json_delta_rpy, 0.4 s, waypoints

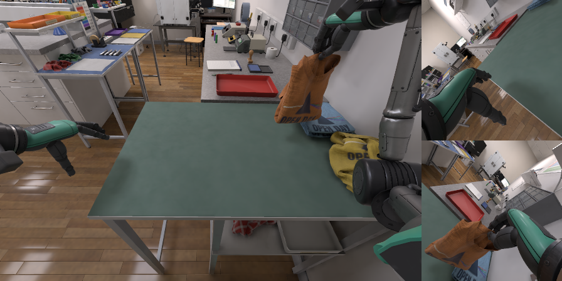R 534 -440 1179, 29 -19 -94, 95 -3 30, 0, tips 16 48 121, 21 60 125, 4 56 123, -12 54 121, -28 56 109. L 500 214 981, 18 -16 -97, -75 61 -24, 96, tips 15 12 123, 21 -106 124, 5 -107 126, -12 -107 122, -28 -104 102. Base. Head -14 38. Camera 127 -21 1325, 70 -19 -69, -24 -97 2

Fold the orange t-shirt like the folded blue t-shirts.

{"right": {"position": {"x": -11.3, "y": -54.0, "z": 1.0}, "rotation": {"roll": 1.2, "pitch": 0.0, "yaw": -0.5}, "thumb": {"thumb_x": 2.8, "thumb_y": 18.3, "thumb_z": -9.6}, "index": {"index_x": -0.9, "index_y": -16.3, "index_z": -6.5}, "middle": {"middle_x": -0.2, "middle_y": -2.9, "middle_z": -2.0}, "ring": {"ring_x": 0.0, "ring_y": 0.8, "ring_z": 0.0}}, "left": {"position": {"x": 0.3, "y": 0.2, "z": -0.7}, "rotation": {"roll": -0.5, "pitch": -0.4, "yaw": -0.7}, "thumb": {"thumb_x": 0.8, "thumb_y": -0.1, "thumb_z": 0.2}, "index": {"index_x": -0.1, "index_y": 0.1, "index_z": 0.0}, "middle": {"middle_x": -0.1, "middle_y": 0.2, "middle_z": 0.0}, "ring": {"ring_x": 0.0, "ring_y": -0.7, "ring_z": -0.4}, "little": {"little_x": 0.2, "little_y": 0.1, "little_z": -0.1}}, "base": {"forward": -0.4, "left": -0.5, "turn_left": 0.0}, "head": {"pan": 0.2, "tilt": 0.3}}
